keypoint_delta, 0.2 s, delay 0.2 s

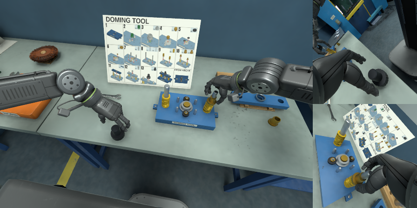R 214 429 353, 0 100 0, -48 0 88, 41, tips 12 12 105, 20 66 106, 5 66 106, -8 34 53, -18 34 47. L -150 470 257, 0 100 0, -96 0 29, 78, tips 12 6 105, 20 -84 106, 6 -84 106, -8 -34 55, -18 -33 50. Base. Head 9 53. Camera 549, 0 80 60, 100 0 0

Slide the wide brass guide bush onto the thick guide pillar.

R500489500500500500500500500t500499500i500500500m500500500r500499502l501499503 L500500500496500501504500499t500501500m500500500r500500499l500500500 B500500500
